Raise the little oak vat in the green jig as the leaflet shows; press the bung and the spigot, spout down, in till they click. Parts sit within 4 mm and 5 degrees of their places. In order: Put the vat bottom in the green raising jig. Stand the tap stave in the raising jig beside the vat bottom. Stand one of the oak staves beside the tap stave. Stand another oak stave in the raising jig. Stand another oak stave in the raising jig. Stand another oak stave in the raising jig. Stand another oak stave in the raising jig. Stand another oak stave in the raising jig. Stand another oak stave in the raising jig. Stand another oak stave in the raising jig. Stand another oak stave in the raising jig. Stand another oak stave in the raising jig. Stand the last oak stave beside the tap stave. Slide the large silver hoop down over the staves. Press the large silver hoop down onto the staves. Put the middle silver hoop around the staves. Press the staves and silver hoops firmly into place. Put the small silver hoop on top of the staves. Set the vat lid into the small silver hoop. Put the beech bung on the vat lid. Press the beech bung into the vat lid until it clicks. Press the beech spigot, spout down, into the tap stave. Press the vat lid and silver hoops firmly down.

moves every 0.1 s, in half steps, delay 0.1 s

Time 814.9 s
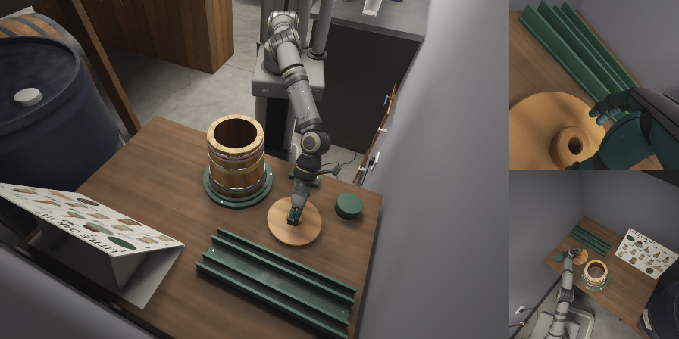C551 R536676355500600501457500410063t512502605i520577606m506576606e527600450

hold
R498514500
R498528500
R500540500
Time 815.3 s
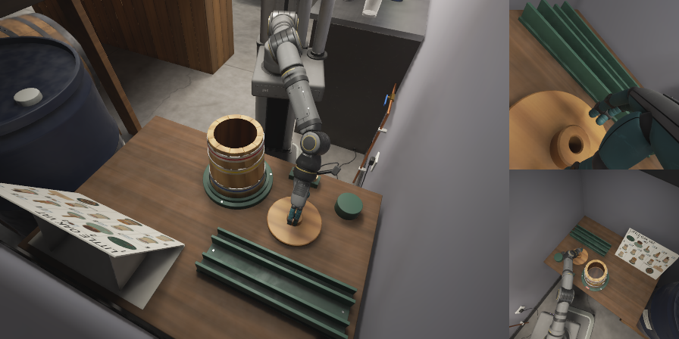C551 R535677355500600500457500410063t512502605i520577606m506576606e527600450

R500540500i500499500m500497500
R500528500t500506500i500493500m500492500
R498514500t500510500i500490500m500488500
R498504500i500490500m500489500
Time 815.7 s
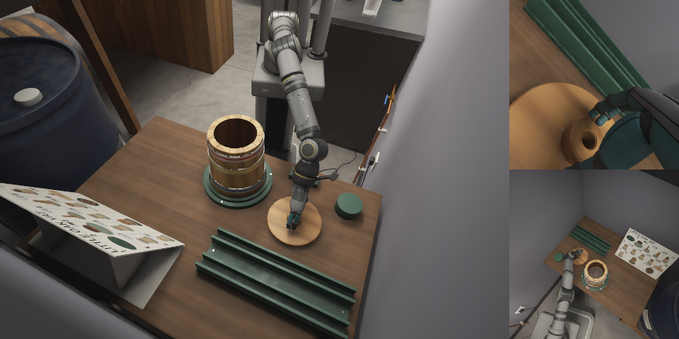C551 R536683355500600501457500410060t512503605i520575606m506574606e527604449

Rt500509500i500491500m500494500
Rt500507500i500495500m500500499
Rt501501500i500499500m500497499
Rt501508499i499496499m499493498
Rt501515497i499492498m499489497
